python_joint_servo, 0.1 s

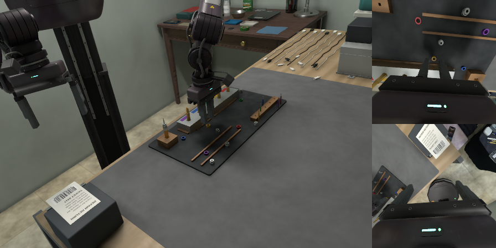R joints 10 -4 -24 113 2 -114 32, 460 -53 221, 16 7 -99, -16 -98 -10, 110. L joints 42 69 -72 101 -64 -21 -35, 375 347 43, 0 0 -100, 51 -86 0, 24. Torso joints 835. Base. Camera 1133 91 539, -82 20 -54, 31 94 -13
right.servo_j([0.179, -0.063, -0.423, 1.971, 0.038, -1.985, 0.564])
right.gripper.move(0.110)
left.servo_j([0.727, 1.202, -1.262, 1.762, -1.123, -0.368, -0.605])
left.gripper.move(0.024)
torso.move(0.835)
base.move(0.000, 0.000, 0.000)

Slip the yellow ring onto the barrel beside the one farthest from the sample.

left.servo_j([0.721, 1.198, -1.265, 1.754, -1.112, -0.370, -0.613])
